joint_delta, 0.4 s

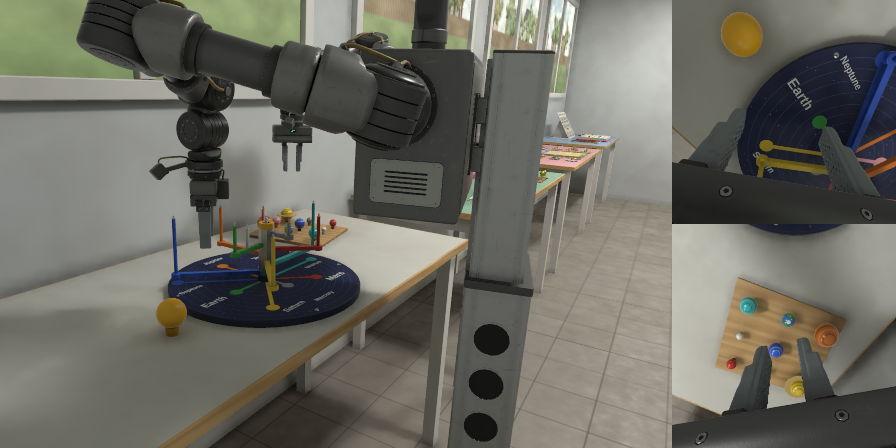R joints 123 52 -126 109 -75 16 -156, 480 -401 232, 0 0 -100, 87 49 0, 26. L joints 107 19 -111 120 -68 7 36, 438 135 172, 0 0 -100, 46 -89 0, 71. Torso joints 716. Base. Camera -93 995 469, 29 -92 -26, -95 -30 3

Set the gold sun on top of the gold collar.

L424611439467522410435500 B500500500
